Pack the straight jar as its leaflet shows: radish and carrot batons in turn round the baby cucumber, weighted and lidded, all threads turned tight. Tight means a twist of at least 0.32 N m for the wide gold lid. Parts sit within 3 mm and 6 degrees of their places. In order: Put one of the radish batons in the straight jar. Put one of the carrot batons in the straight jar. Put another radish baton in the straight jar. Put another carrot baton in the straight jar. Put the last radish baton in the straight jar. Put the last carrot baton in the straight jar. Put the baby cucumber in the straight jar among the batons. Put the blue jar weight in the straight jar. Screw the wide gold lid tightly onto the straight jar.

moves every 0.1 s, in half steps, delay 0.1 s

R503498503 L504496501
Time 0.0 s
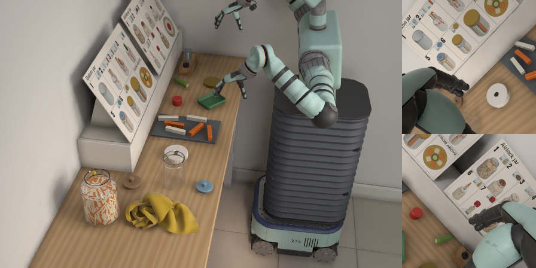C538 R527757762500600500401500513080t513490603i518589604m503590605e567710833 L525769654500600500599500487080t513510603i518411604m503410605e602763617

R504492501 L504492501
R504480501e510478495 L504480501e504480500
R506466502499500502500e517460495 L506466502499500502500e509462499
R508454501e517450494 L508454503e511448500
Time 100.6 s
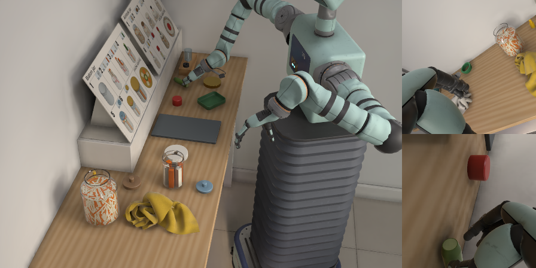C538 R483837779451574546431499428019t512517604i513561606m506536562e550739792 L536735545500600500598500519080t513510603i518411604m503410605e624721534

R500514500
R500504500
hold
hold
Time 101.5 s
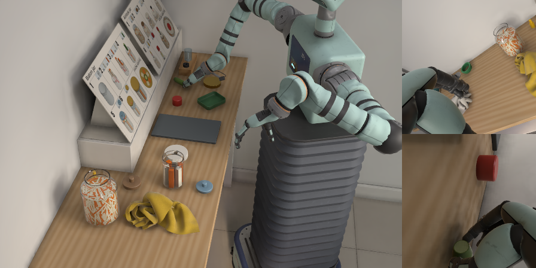C538 R483839779452574546431500428011t513522604i513556605m506536562e549740791 L536735545500600500598500519080t513510603i518411604m503410605e624721534

Rt500503500i500495500
Rt500504500i500496500
Rt500502499i500497499
Rt501506498i501493497m500500498
Rt501507498i501492497m500500497
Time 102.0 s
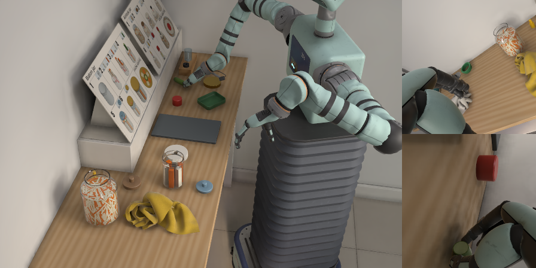C538 R484839779452574546431500428009t513523604i513553605m506536562e549740791 L536735545500600500598500519080t513510603i518411604m503410605e624721534

Rt501508498
Rm500500497
R500494500499500497500m500500497
R499484502493500491500
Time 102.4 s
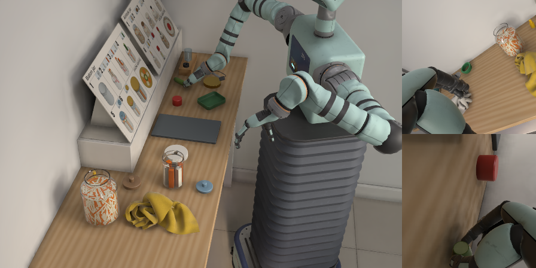C538 R483839779452575546431500428008t513524604i513552605m506537558e549740791 L536735545500600500598500519080t513510603i518411604m503410605e624721534

R496472505484500486500m500500497
R493458506477500476500
R492452504471498470500
R493464495473498475500m500500498e542506518 Le501500498
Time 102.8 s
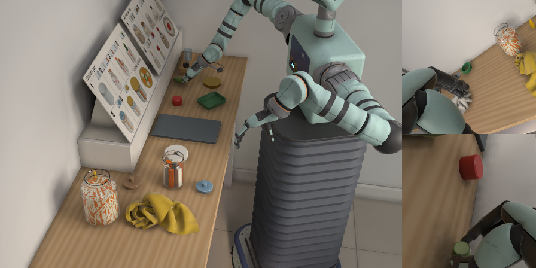C538 R482832779465588532431499427008t513524604i513552605m506537556e553733794 L536735545500600500598500519080t513510603i518411604m503410605e624721534

R498476506485502484500e556534521 Le501500498
R500476517493504489500e548532515
R500476513491502490500m500501498
R497476503488500491500
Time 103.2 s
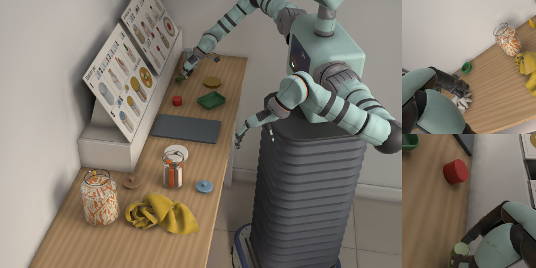C538 R482828781476594524430501429007t513525604i513552605m506537554e562739797 L536735545500600500598500519080t513510603i518411604m503410605e624721534

R496478500488500491500
R494472500480506484500t500502500i500498500
R492464499472514477500t500501500i500498500
R493460495469520476500t499497502i499503502m499499510
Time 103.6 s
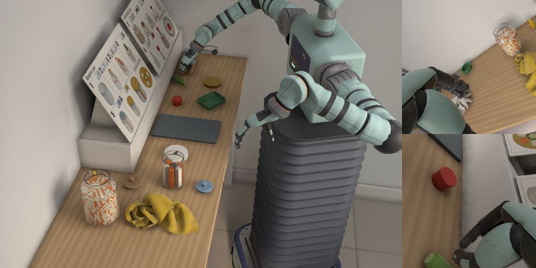C538 R481822780489599510426499432000t513530603i514546603m506538552e562739797 L536735545500600500598500519080t513510603i518411604m503410605e624721534

R494460493466524477500t499500502i499501502
R494462493468526477500i500500502
R498470495473522481500t500504500i501496500
R499484497486512491500t500505500i501494500
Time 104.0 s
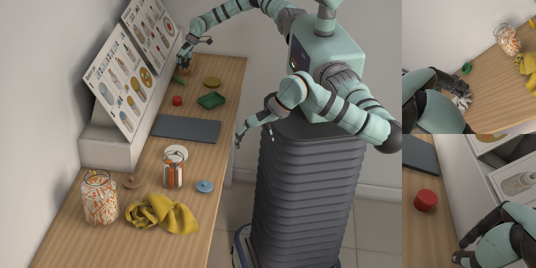C538 R481815778506599487415498447000t513530605i514547606m505537562e560738796 L536735545500600500598500519080t513510603i518411604m503410605e624721534

Rt500505500
Rt500504500
R502498501502498501500t500497500i499504500
R501506503507494505500t500491500i498513501
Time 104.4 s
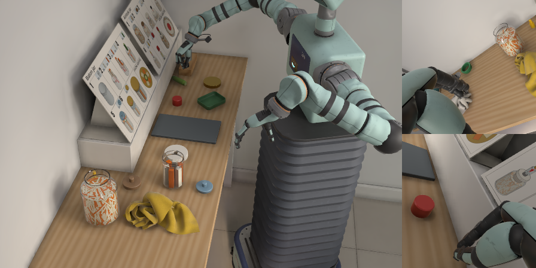C538 R480815778507599486415499448000t513533605i514544606m505537562e560738796 L536735545500600500598500519080t513510603i518411604m503410605e624721534

R502516505515488510500t500485500i499516500
R503528510525482518500t500484500i499516500
R502536511532476523500i500510499
R503540514533474525500
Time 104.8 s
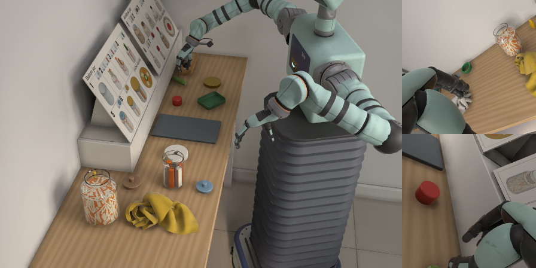C538 R480821781495600504423499437019t513517605i513561606m505537562e561740796 L536735545500600500598500519080t513510603i518411604m503410605e624721534

R503538514531476526500
R504530512524480522500
R504518508516486514500
R503506503508494507500
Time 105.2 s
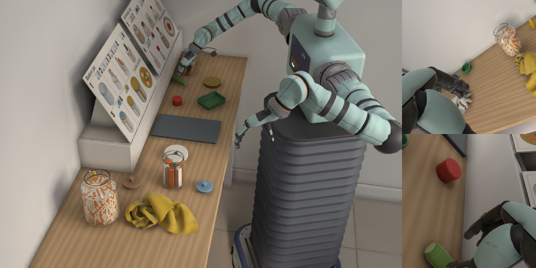C538 R480828784478595520433500425022t513515605i513563605m505537562e563745796 L536735545500600500598500519080t513510603i518411604m503410605e624721534

R502500501
R500498500
hold
R500500500
R500508500
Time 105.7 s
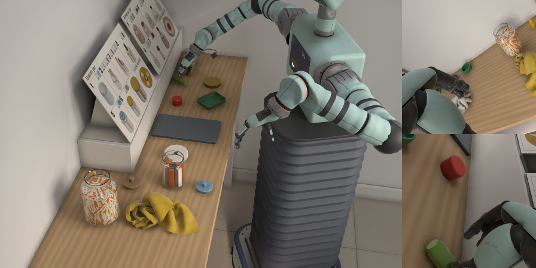C538 R480829784477595520434500425022t513515605i513563605m505537562e563745796 L536735545500600500598500519080t513510603i518411604m503410605e624721534

R499518502
R499524504
R499528502500502500500
R502526501
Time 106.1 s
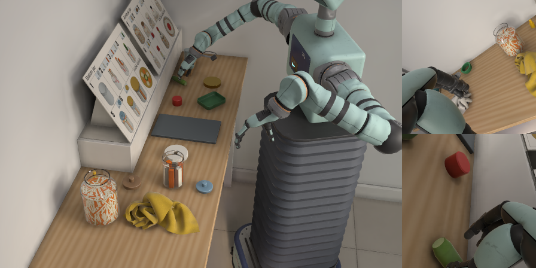C538 R479834785477595520434500425022t513515605i513563605m505537562e563751795 L536735545500600500598500519080t513510603i518411604m503410605e624721534

R502520501
R500516500
R500510500
hold
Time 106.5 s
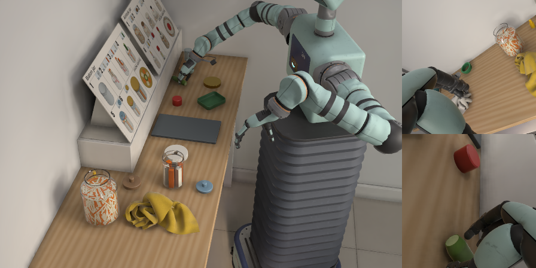C538 R479839785477595520433500426022t513515605i513563605m505537562e562755793 L536735545500600500598500519080t513510603i518411604m503410605e624721534

R502498501
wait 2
Rt500505500i500497500
R501496503t500506500i500495500
Rt500506500
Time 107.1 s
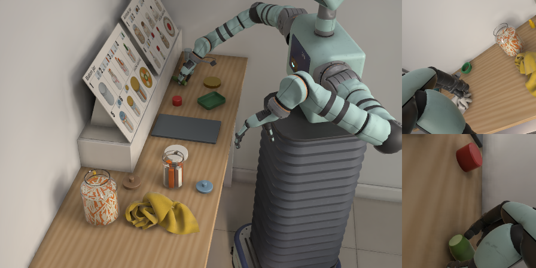C538 R479839785477595521433500426018t513518605i513561605m505537562e562755793 L536735545500600500598500519080t513510603i518411604m503410605e624721534

Rt500505500i500495500
Rt500505500i500495500
Rt500505500
Rt500501500i500499500
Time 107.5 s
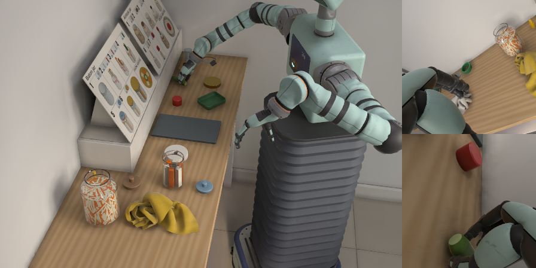C538 R479839785477595521433500426010t513524605i513556605m505537561e562755793 L536735545500600500598500519080t513510603i518411604m503410605e624721534

Rt500504499i500495499m500500499
Rt501508498i501492498m500500497
hold
Rt501509498i501491498m500500497
Rm500500497
hold
R502486501495500492500m500500497
R503474503485500482500
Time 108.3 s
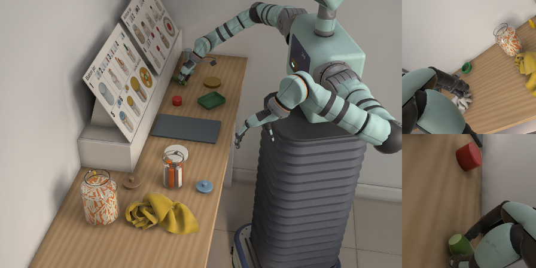C538 R479838785480596519433501426010t513524605i513556605m505537557e562754794 L536735545500600500598500519080t513510603i518411604m503410605e624721534

R504464506476500474500
R504456506471500470500m500500498
R504452506468502467500
R504452506468504467500
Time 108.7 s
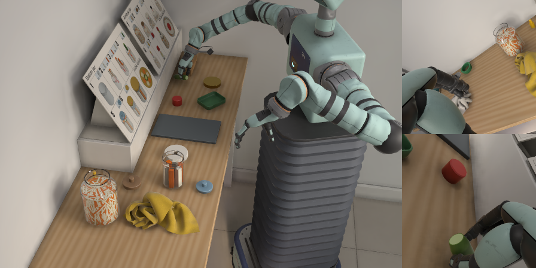C538 R481830786502600498433500426010t513524605i513556605m505537554e556751792 L536735545500600500598500519080t513510603i518411604m503410605e624721534

R504456506468512471500m500501498
R503464503469520476500
R504470501471528481500
R505474504472534483500
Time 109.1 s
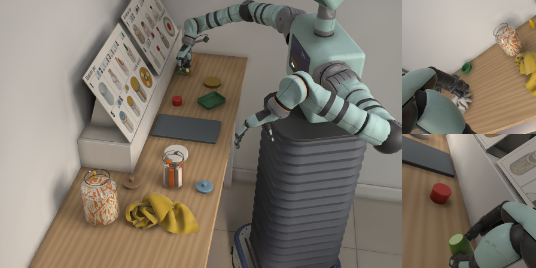C538 R482822786518595473422497437010t513524605i513556605m505538552e551751790 L535735545500600500598500519080t513510603i518411604m503410605e624721534

R505476504473538486500
R506478502473538486500
R506478502473538486500
R506478502473538486500
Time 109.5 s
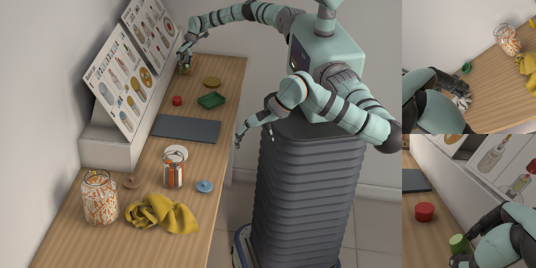C538 R482818786518586452409496459010t513524605i513556605m505538552e554751791 L536735545500600500598500519080t513510603i518411604m503410605e624721534

R506478500474538488500
R507482498475538493500
R507486494475540497500
R508490490477542500500
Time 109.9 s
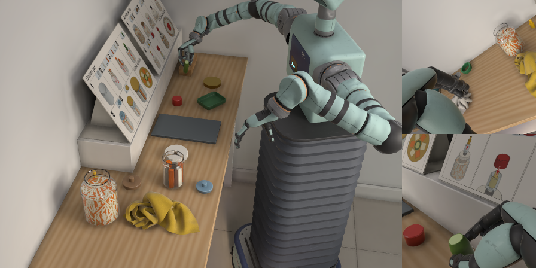C538 R483813785504572430400499493010t513524605i513556605m505538552e563749796 L536735545500600500598500519080t513510603i518411604m503410605e624721534

R509494488478544502500
R507494486479544505500e562510512
R507494486481544506500
R507496486479544505500
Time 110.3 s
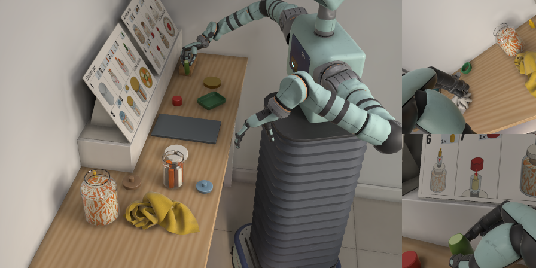C538 R483812782477560423404498527010t513524605i513556605m505538552e577750798 L536735545500600500598500519080t513510603i518411604m503410605e624721534

R508498484480542508500t499509498
R509502482482544508500
R507508481484544509500
R510512480487544512500
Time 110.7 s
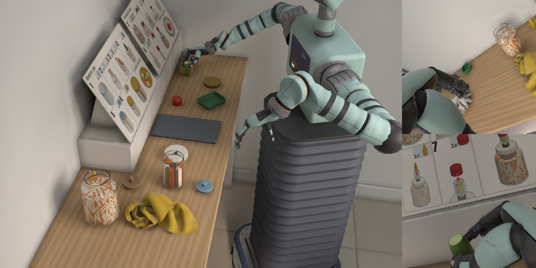C538 R484812779453548427416499554010t512524605i513556605m505538552e587756797 L536735545500600500598500519080t513510603i518411604m503410605e624721534

R510516478489546513500
R510518478489546513500t502508498
R508518479489542513500
R505522481490536509500
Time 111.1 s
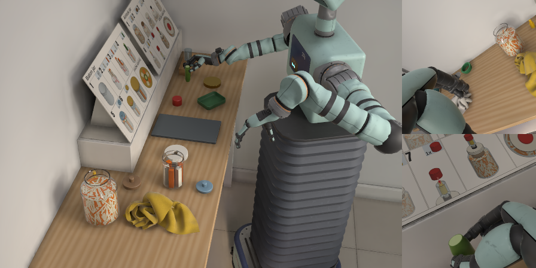C538 R485816775424536446442499581010t512524605i513556605m505538552e603785777 L536735545500600500598500519080t513510603i518411604m503410605e624721534

R503530486493526506500
R501534492498514506500
R500530496
R498522499
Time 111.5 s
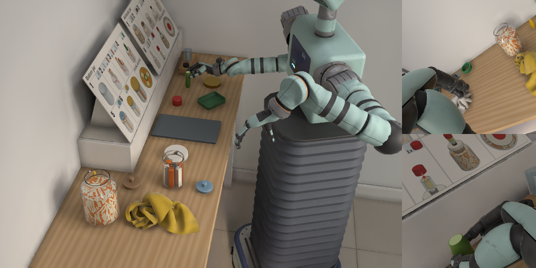C538 R486823773416531455453500588010t512524605i513556605m505538552e604796762 L536735544500600500598500519080t513510603i518411604m503410605e624721534

R500512500
hold
R500498500
hold
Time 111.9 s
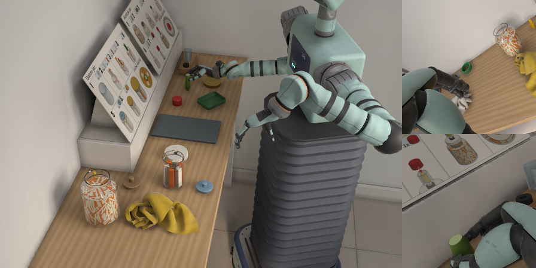C538 R486825772416531455453500588010t512524605i513556605m505538552e604797761 L536735544500600500598500519080t513510603i518411604m503410605e624721534

hold
hold
R499498502
R499498504
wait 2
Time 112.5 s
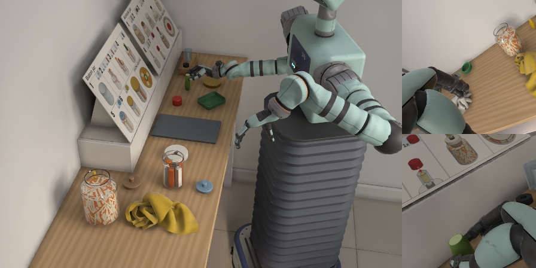C538 R485825773416531455453500588010t512524605i513556605m505538552e603797762 L536735544500600500598500519080t513510603i518411604m503410605e624721534

R500498500
hold
R500498500498500499500
R499500502496500499500
R499502502496500499500
R499504502497500497500
R499502502497500497500t501504499i501496499
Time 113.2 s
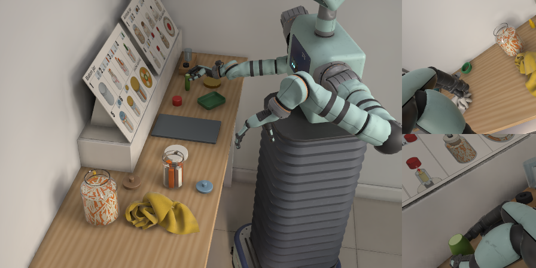C538 R485826773417531454453502588010t512524605i513556605m505538552e603796763 L536735544500600500598500519080t513510603i518411604m503410605e624721534

Rt499500500i500499500
Rt500499500i500501500
Rt500499500i500502500
Rt500498500i500502500
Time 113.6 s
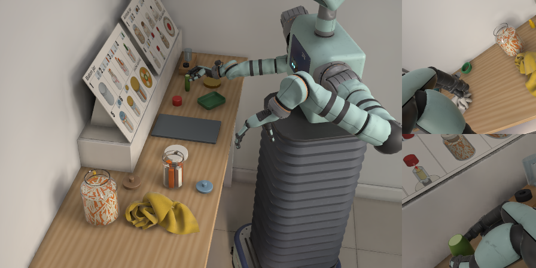C538 R485826773417531454453504588013t512522605i513558606m505538552e603796763 L536735544500600500598500519080t513510603i518411604m503410605e624721534

Rt500497500i500503500
Rt501493500i500506500m500499504
Rt501494500i500504500m500498506
Rt501496500m500498506
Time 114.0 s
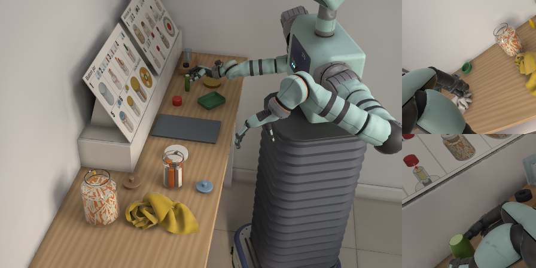C538 R485826773417531454453504588020t512517605i513563606m505537556e603796763 L536735544500600500598500519080t513510603i518411604m503410605e624721534

Rm500500505
Rm500501504
Rm500501503
R500496500501500496500
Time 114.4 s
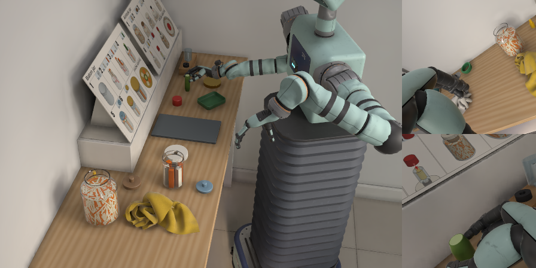C538 R485826773417531454453504588021t513516605i513563606m505536561e603796763 L536735544500600500598500519080t513510603i518411604m503410605e624721534

R500494500507500488500m500500501e498480529
R497492501515500476500
R497490501521500467500
R498490499522500463500
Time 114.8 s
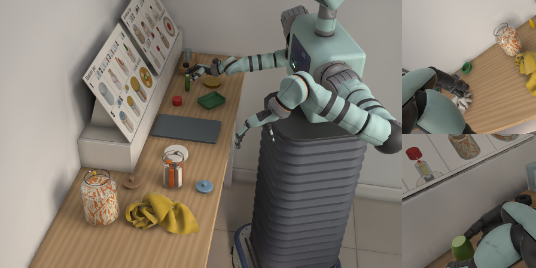C538 R485825773423549458453502588021t513515605i513563606m505536562e601790773 L536735544500600500598500519080t513510603i518411604m503410605e624721534

R498488499523500460500
R496486499522500459500
R494488498522500459500
R494488498524498458500e441468532
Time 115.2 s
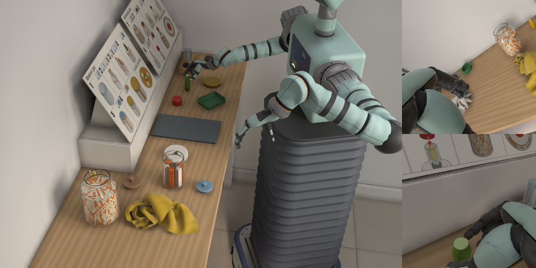C538 R485824773442576470454501589021t513515605i513563606m505536562e592781783 L536735545500600500598500519080t513510603i518411604m503410605e624721534

R494490498524498458500e438472524
R494490498522500457500
R494490498522500457500
R492492497522500459500
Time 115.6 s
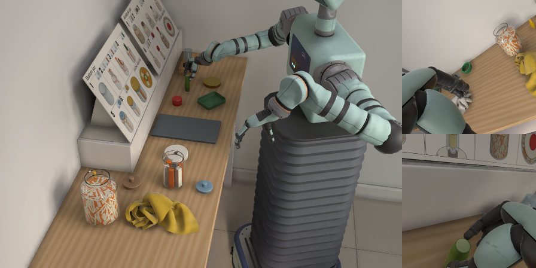C538 R485823773470594485453500589021t513515605i513563606m505536562e579778785 L536735545500600500598500519080t513510603i518411604m503410605e624721534

R492494497522500459500
R494494498518500462500
R496494499515500471500
R498496499509500482500e468500488
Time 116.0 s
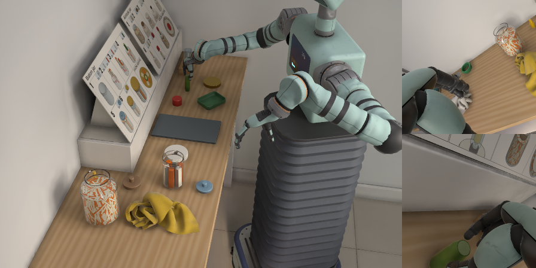C538 R484823773496600498453500588021t513515605i513563606m505536562e567779781 L536735544500600500598500519080t513510603i518411604m503410605e624721534

R500496500
R502496501501500498500
hold
hold
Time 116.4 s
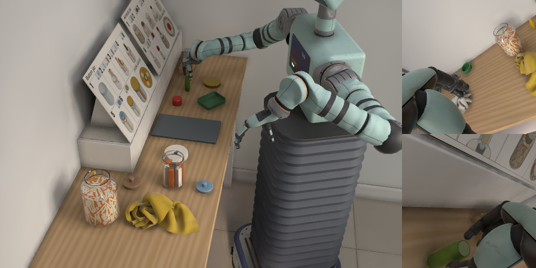C538 R484823773500600500453500588021t513515605i513563606m505536562e565779781 L536735545500600500598500519080t513510603i518411604m503410605e624721534

hold
hold
R502498501
hold
R502498501
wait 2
R502498501500502500500t500505500i500496500
Rt500507500i500494500
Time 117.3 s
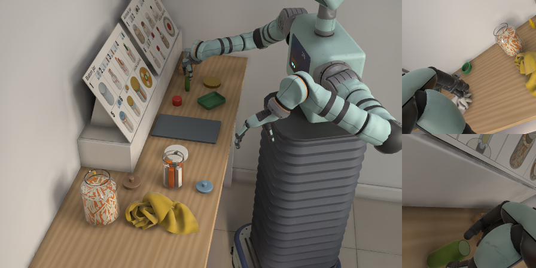C538 R484823773500600500454500589020t513516605i513562606m505536562e565779780 L536735544500600500598500519080t513510603i518411604m503410605e624721534

Ri500494500
Rt500506500i500494500
Rt500505500i500494500
Rt500505500i500493500
